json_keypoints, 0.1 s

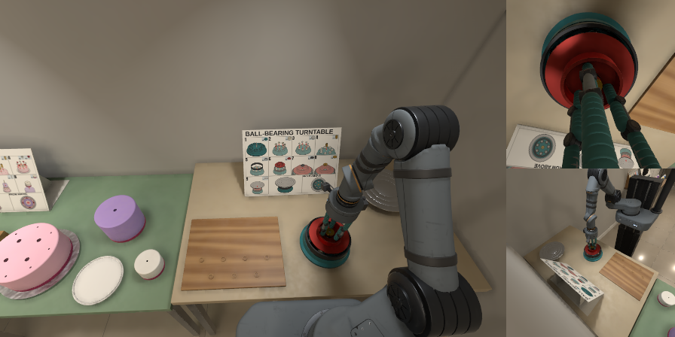R 425 -124 103, 0 0 -100, -92 40 0, 38. Base. Camera 20 166 878, 68 -2 -73, -3 -100 0
{"arm": {"points": [424.6, -124.3, 223.4, 451.6, -135.8, 103.5, 398.1, -112.5, 103.4]}, "base": [0.0, 0.0, 0.000]}

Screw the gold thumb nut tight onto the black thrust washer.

{"arm": {"points": [424.6, -124.4, 223.4, 454.0, -123.2, 103.5, 395.6, -125.2, 103.4]}, "base": [0.0, 0.2, 0.000]}
